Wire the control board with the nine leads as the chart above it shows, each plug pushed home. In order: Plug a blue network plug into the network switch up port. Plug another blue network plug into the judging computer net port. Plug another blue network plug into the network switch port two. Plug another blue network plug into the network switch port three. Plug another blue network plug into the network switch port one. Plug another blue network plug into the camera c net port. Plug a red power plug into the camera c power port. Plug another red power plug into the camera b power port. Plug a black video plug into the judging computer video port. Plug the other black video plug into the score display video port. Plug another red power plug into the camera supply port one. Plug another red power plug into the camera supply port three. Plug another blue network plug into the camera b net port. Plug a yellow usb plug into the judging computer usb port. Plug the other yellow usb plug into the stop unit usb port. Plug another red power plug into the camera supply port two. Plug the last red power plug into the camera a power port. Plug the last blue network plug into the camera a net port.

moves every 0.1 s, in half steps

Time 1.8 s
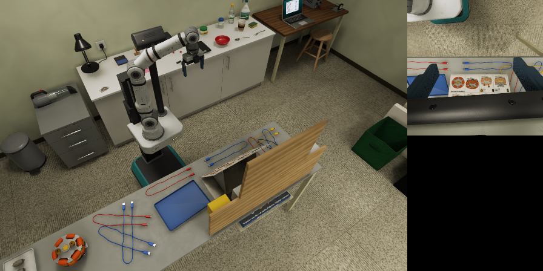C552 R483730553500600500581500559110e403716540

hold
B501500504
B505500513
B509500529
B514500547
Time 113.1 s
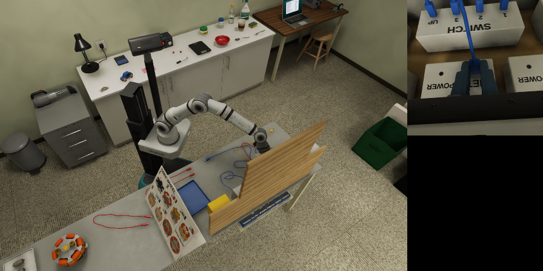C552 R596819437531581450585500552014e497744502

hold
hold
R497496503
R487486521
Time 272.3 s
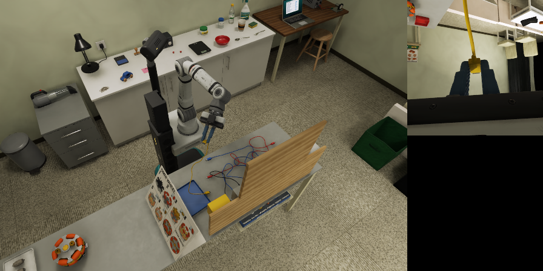C552 R502734425469554422593503464016e471716548

R534636517539460497500
R526640509537458499500
R520642505535456498500
R512640507528456496500
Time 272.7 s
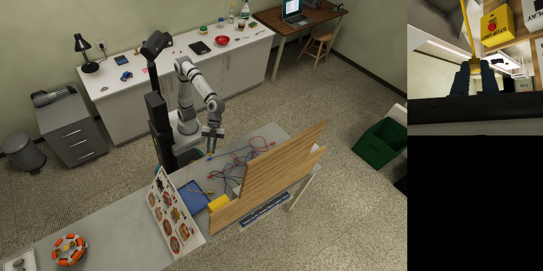C552 R508762427491573432600507494016e470716549

R508636506523456493500
R508634498518460491500
R510632485514464490500
R522624462510468493500
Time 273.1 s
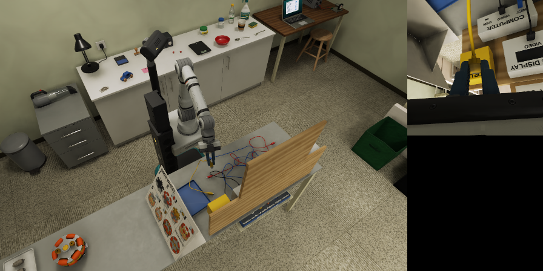C552 R510790426513581443597500523016e471717543

R534616444508472498500
R539612434507476502500
R537614435507480502500
R534616438504482501500
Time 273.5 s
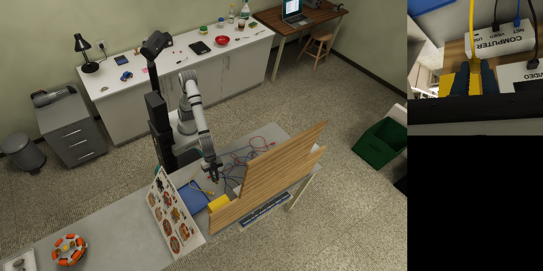C552 R517814414523584451592498540016e478722521

R529616443502482501500
R523612450503484503500
R515602458503488503500
R509582468501492502500
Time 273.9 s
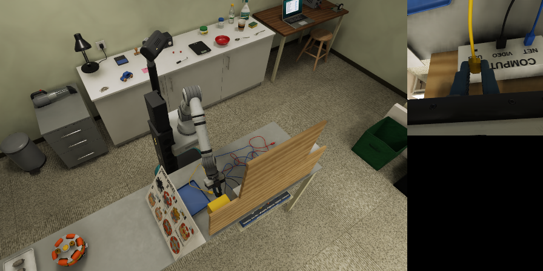C552 R521837403526586456587498549016e484732501

R505558482501494502500
R502530491
R501510498
hold
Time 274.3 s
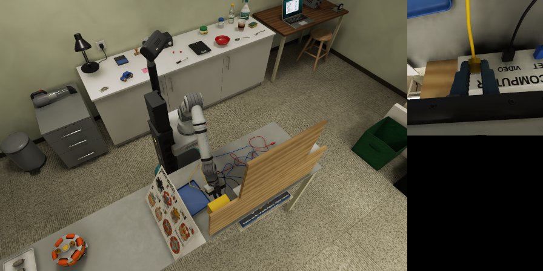C552 R522845401527586457586499552016e485736495

hold
hold
R504524493498498499500
R509546487496498499500
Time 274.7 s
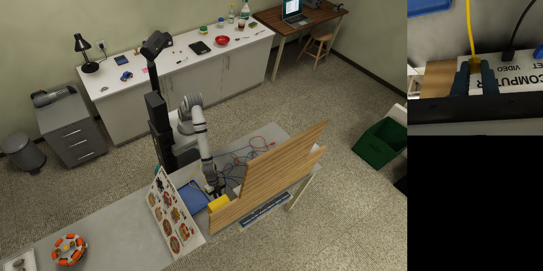C552 R522846401527586457585499552016e485737494

R511552482
R512536484
R509518487
R507508490
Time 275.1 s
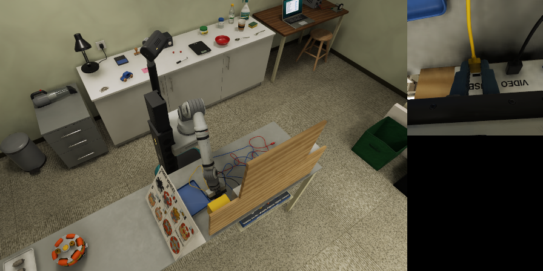C552 R524855397527586456585500552016e488742488

R506498492
R506498492
R506500492
R506500492
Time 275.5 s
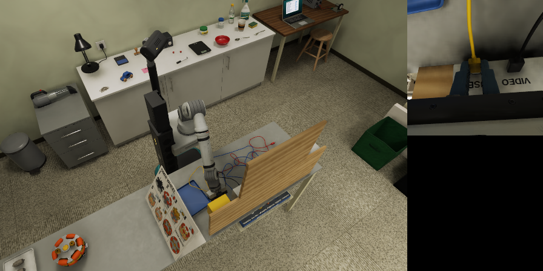C552 R525854396527585456585500552016e488743488

R506500492
R505500490
R505500490498500499500
hold
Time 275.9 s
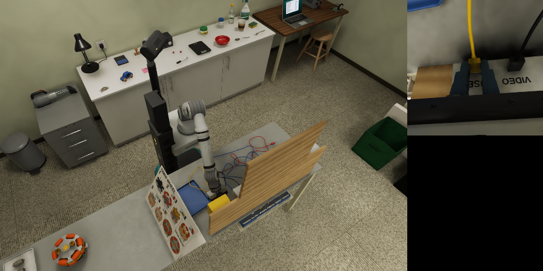C552 R526854395527586456585500552016e488743487

hold
hold
R505500490
R507500488
R510500485
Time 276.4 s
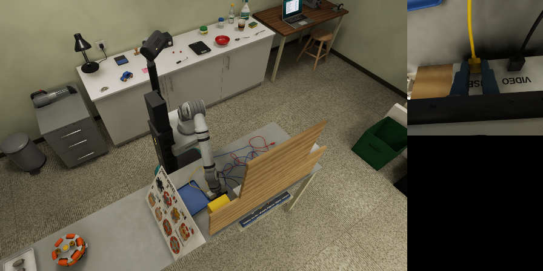C552 R526854395528586456585500553016e489743487

R512500484
R510500485
R510500485
hold
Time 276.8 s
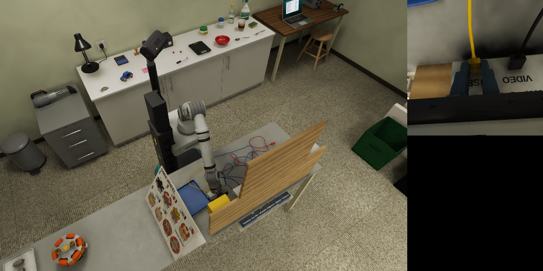C552 R526854394527586457585500552016e489744486

hold
R507502490
R506502492
R503500495
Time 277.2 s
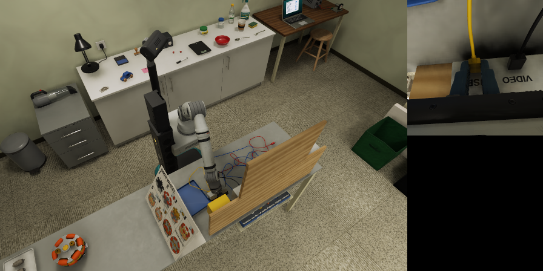C552 R526854394527586456585500552016e489744486

R501500498
R500500500
hold
hold
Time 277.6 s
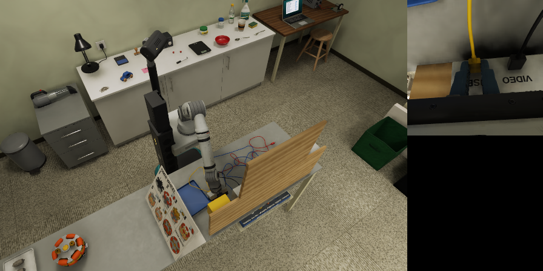C552 R526854394528585455585500552016e489743487

hold
R500500500500500500514
hold
hold
hold
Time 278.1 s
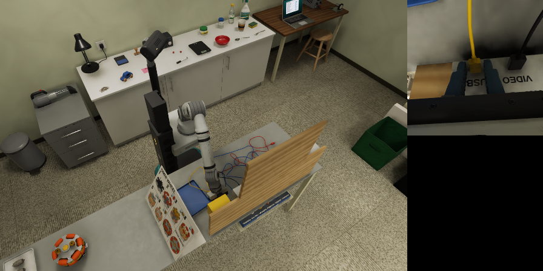C552 R526854394528585455585500552029e489743487

hold
hold
R501498502
R493490512
R485480525
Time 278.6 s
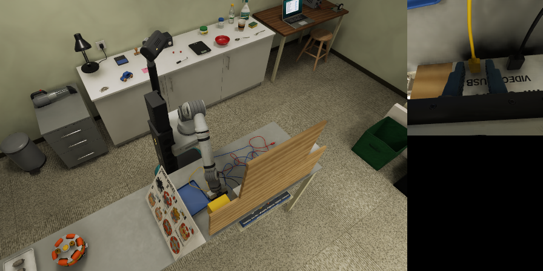C552 R526853395528585455585500552030e488743488

R474470541
R468466553
R466468556
R470476548
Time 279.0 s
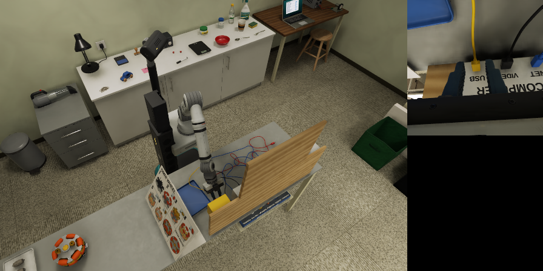C552 R519847406528585455585500552030e484735496

R483488528
hold
hold
hold
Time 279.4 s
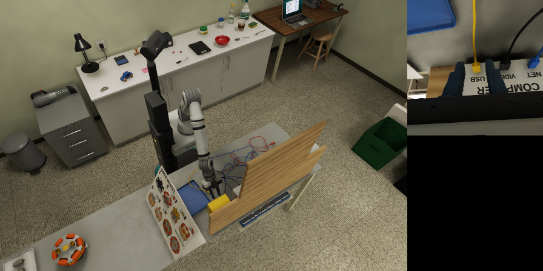C552 R518846408528585455585500552030e483733499

R496490530507494504530
R489478562517486508500
R476468595524482512500
R461466609530480516500
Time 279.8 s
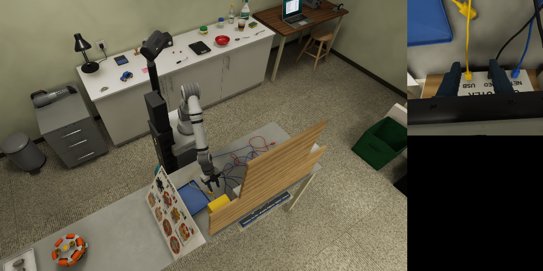C552 R515841422526591468580498560046e481728506

R447466611531484522500
R440468601528488525500
R442474580522492525500
R452482558516494520500
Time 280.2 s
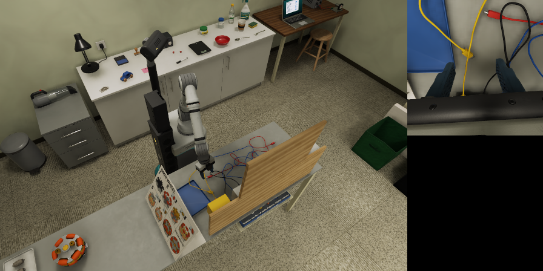C552 R503835440512598486575500566060e477722519

R472490531510498512500
R489496512506500505500
hold
hold
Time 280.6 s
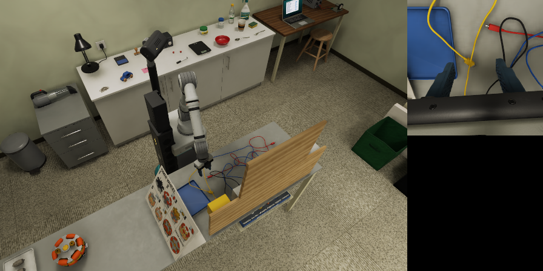C552 R501835443509599489575500566060e476722521

R507518481501470502472
R512538461502436506500
R513556444502414506500
R513562444501408504500
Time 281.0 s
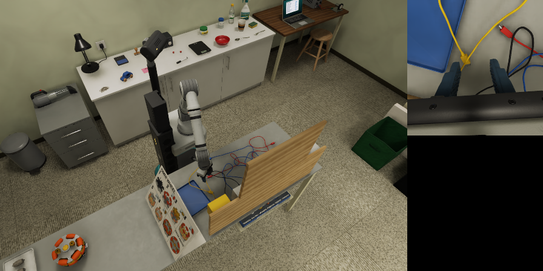C552 R503843435510599495539501592038e479726511

R511568447501406502500
R513576450501410502500
R509582460500426500500
R505584474499446498500
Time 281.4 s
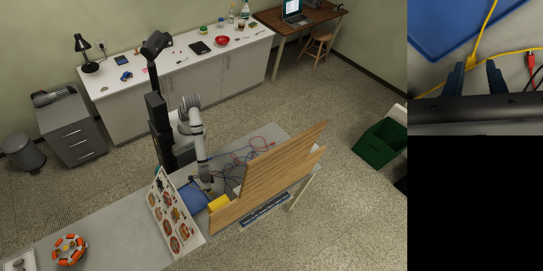C552 R505858426510599502482500598032e482737493

R502572487499470498500
R501552496
R506526500500512500500
R513510500499526498500
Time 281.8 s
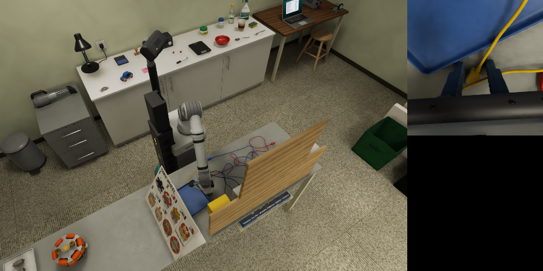C552 R506868424510599503479500598032e484743486

R518502499499534498500
R518498499499534498500
R518498499499534498500
R518498499499534496500
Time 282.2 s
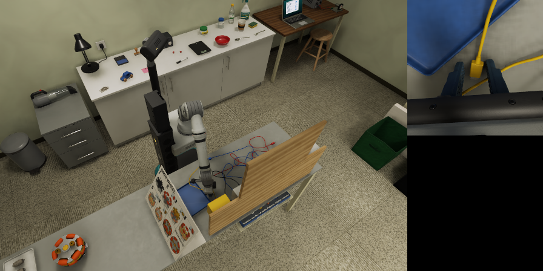C552 R510868424512599499503500600032e485743487

R518500499501534496500
R516500499501532496500
R508500500499522488500
R498498501496508478500
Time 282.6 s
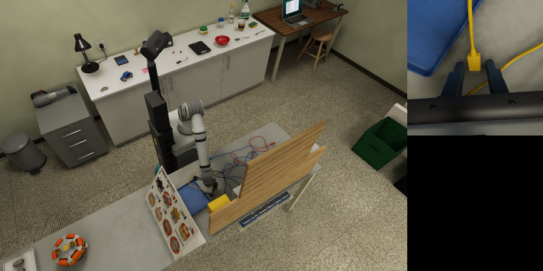C552 R512868424518598496522500598032e486742487

R492496500493502471500
R492496500493500471500
R492496502493500471500
R492494502494500473500
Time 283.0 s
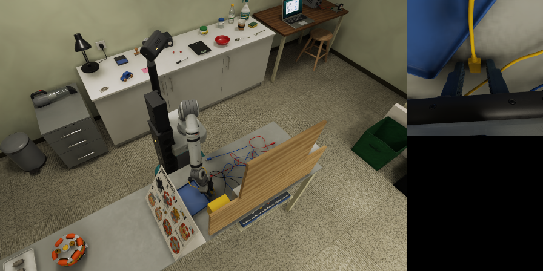C552 R511867424538592492522500598032e479741487

R496496501494500481500
hold
R500500500
hold
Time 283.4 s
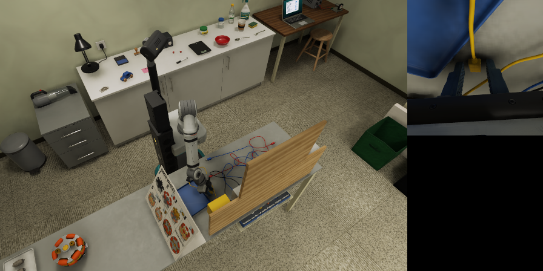C552 R510867424543590490522500598032e477741487

hold
hold
R500500500
R498500501500500500468
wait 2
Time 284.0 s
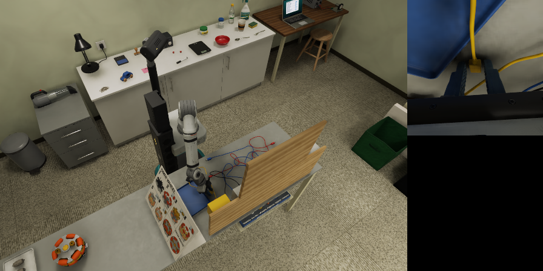C552 R510867424544590490522500598021e477741487

hold
hold
hold
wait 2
R492470500500502500500
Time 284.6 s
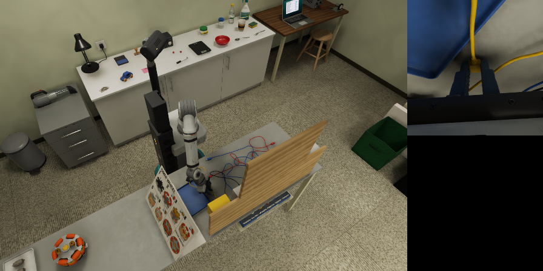C552 R510867424543590490522500598016e477741487

R482436497500506500500
R474402489498516499500
R469386480497528497500
R465378473496538495500
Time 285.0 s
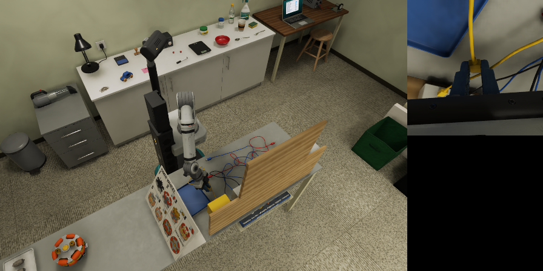C552 R505850422543589484532501595016e473733498

R462374471496544493500
R461374474493546492500
R460374478493548490500
R467378480493552490500
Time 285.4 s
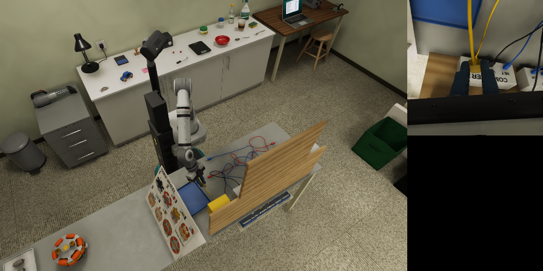C552 R497824417540585467561502580016e470724515

R479394477495554489500
R516448454495548491500
R549504427496538495500
R568536411
